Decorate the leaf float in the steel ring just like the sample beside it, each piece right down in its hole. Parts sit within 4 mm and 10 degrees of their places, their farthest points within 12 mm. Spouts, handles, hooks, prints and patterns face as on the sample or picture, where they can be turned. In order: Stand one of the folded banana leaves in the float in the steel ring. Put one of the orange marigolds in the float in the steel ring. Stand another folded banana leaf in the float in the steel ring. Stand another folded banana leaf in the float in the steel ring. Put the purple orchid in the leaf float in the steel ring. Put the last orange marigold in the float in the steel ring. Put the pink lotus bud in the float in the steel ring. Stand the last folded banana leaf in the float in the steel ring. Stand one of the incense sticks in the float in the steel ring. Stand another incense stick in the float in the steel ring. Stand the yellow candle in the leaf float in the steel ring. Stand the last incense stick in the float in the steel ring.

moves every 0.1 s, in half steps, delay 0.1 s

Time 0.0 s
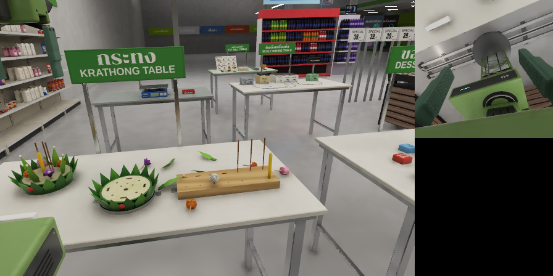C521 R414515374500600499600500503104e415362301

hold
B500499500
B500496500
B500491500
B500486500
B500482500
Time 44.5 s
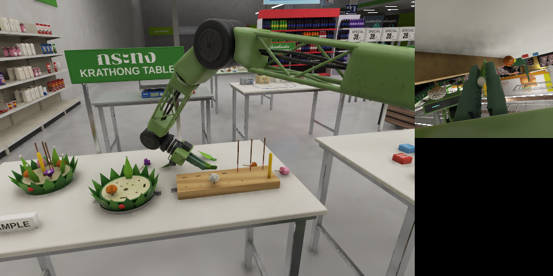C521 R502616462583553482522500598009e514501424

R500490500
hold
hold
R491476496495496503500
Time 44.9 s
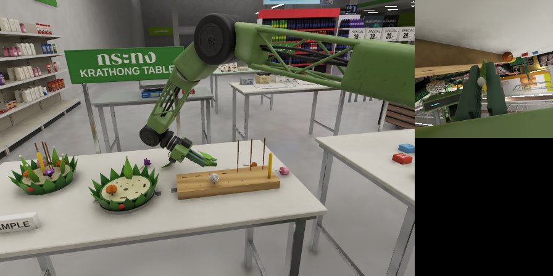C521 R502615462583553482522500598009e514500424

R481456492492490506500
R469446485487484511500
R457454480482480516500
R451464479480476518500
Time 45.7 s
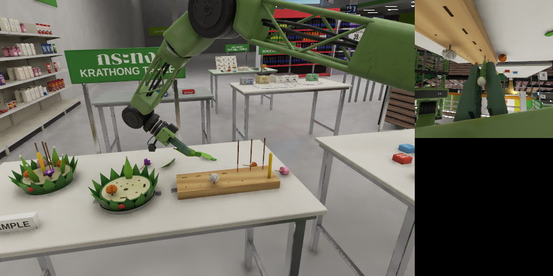C521 R485599455574566490489526596009e511483412

R450484478480476518500
R451484479480478518500
R450486476480478518500
R450492478480476518500
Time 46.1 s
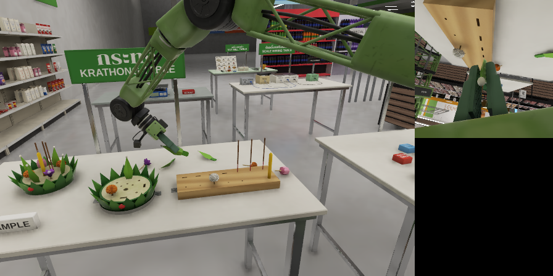C521 R473595450567574491469538587009e510479407

R451490479480476518500
R452490477480476518500
R450492476480476518500
R450492476480476518500
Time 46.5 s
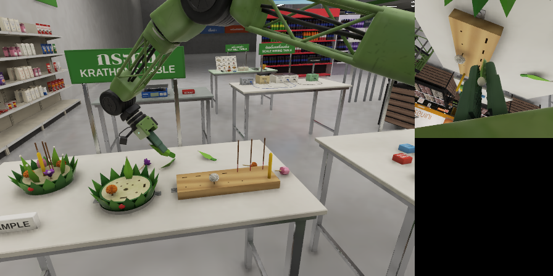C521 R462593445558581491448545572009e508476403

R450494476480478518500
R452496477480478518500
R452496477480476518500
R450496476478476517500
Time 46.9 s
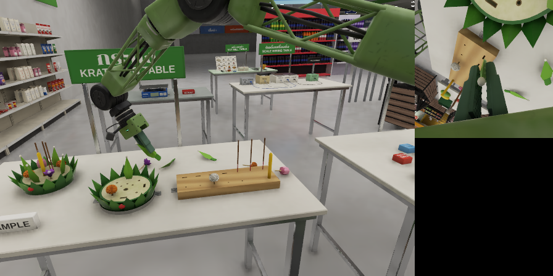C521 R452592440548587487430547554009e507476400

R450498476478476517500
R450500476480476518500
R450500474480478518500
R450502474480478518500
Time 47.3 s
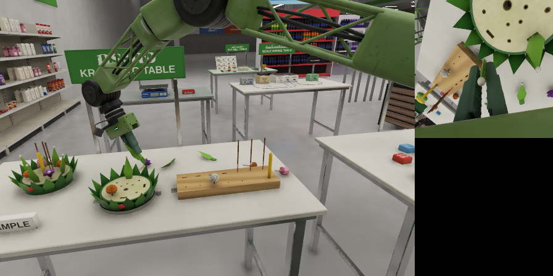C521 R440592434539590481416544533009e505479399

R452506477480476518500
R452508475480476518500
R450510474478478517500
R450512476478478517500
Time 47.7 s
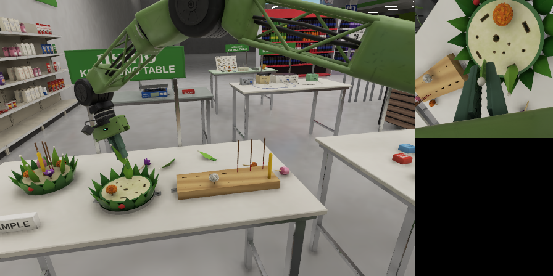C521 R430593429531591473407535510009e502486398

R452518475480476518500
R454524475482478518500
R460530479482480516500
R471536485485486511500
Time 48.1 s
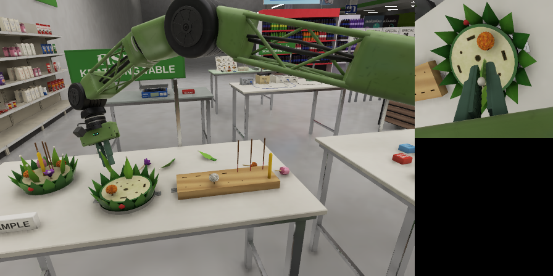C521 R419599424525590464403522488009e499497398

R484538490492492506500
R491524494
R498508500
hold
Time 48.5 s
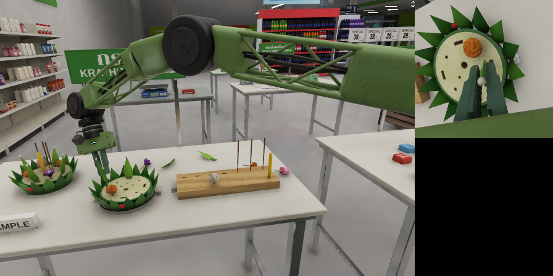C521 R417603423524590462403520485009e498503398

hold
R498508500498500498500
R498514498499500496500
R500518498
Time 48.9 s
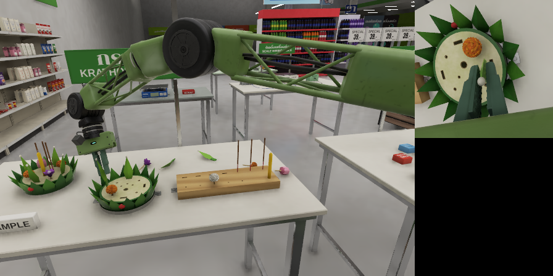C521 R417606423525589462403521485009e497506398

R500512500500500498500
R500512502
R500514500
R500506498
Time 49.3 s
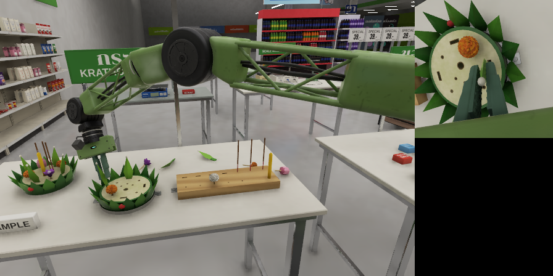C521 R417607423526589462404522485010e497509398

hold
R500504500
hold
R500504500500500500506
hold
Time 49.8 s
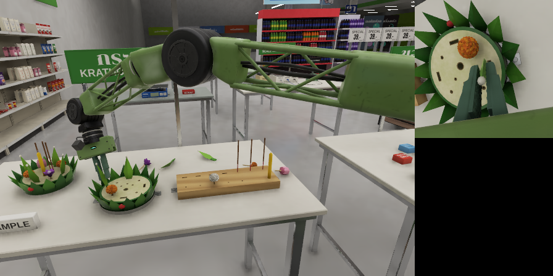C521 R417608423526589462404522485010e496509398

R500502498
hold
R500498500500500500493
hold
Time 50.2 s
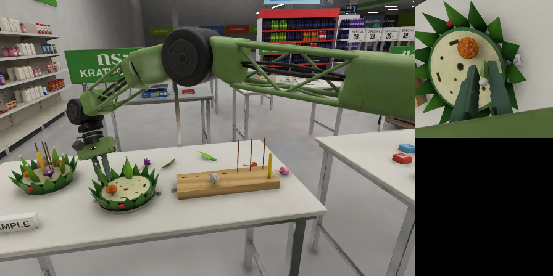C521 R417608423526589462404522485012e496509398

hold
hold
R500506500
R500516500
R500528500
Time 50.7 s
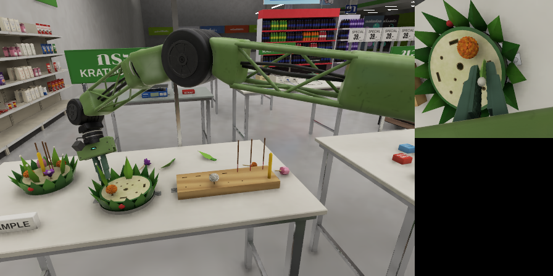C521 R417608423526589462404522485009e496510398

R500534500
R500528500
hold
hold
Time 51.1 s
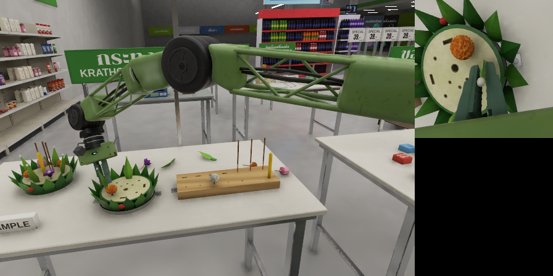C521 R417613423526589462404522485009e496513399

hold
R500506500500500500511
hold
hold
